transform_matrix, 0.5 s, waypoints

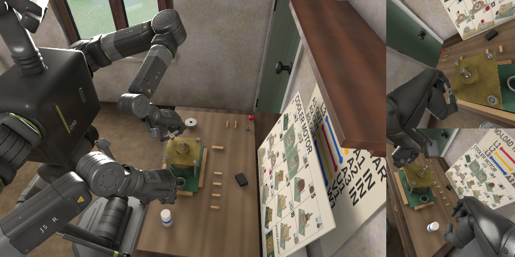R 394 -215 164, 0 0 -100, 82 58 -1, 9, tips 17 30 106, 18 65 108, 6 43 74, -10 40 66, -21 39 59. L 361 52 104, -7 9 -99, -79 -61 0, 9, tips 18 -30 106, 18 -64 108, 7 -44 74, -10 -40 66, -21 -39 60. Base. Camera 546 -530 744, -13 70 -70, 99 15 -3
right matrix: -0.575 0.818 -0.005 0.394 0.818 0.575 -0.004 -0.215 0.000 -0.006 -1.000 0.164; gripper: 0.009; thumb: 0.017 0.030 0.106; index: 0.018 0.065 0.108; middle: 0.006 0.043 0.074; ring: -0.010 0.040 0.066; little: -0.021 0.039 0.059
left matrix: 0.605 -0.793 -0.070 0.361 -0.788 -0.609 0.091 0.052 -0.115 0.001 -0.993 0.104; gripper: 0.009; thumb: 0.018 -0.030 0.106; index: 0.018 -0.064 0.108; middle: 0.007 -0.044 0.074; ring: -0.010 -0.040 0.066; little: -0.021 -0.039 0.060
base: 0.000 0.000 0.000

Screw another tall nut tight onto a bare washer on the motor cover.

right matrix: -0.576 0.818 -0.004 0.394 0.818 0.576 -0.004 -0.215 -0.001 -0.006 -1.000 0.164; ring: -0.010 0.040 0.065
left matrix: 0.978 -0.172 -0.118 0.359 -0.171 -0.985 0.025 0.052 -0.121 -0.004 -0.993 0.105; gripper: 0.010; middle: 0.007 -0.044 0.073
